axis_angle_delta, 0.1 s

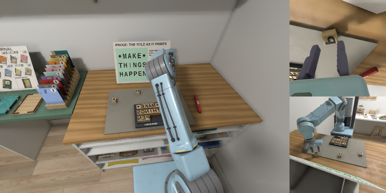R 688 -51 61, 0 1 -100, 45 -89 -1, 36. Camera 19 175 620, 68 -8 -72, -12 -99 0

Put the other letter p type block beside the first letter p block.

position: 0.0 0.0 -0.3; rotation: -0.03 -0.59 0.81 0.2
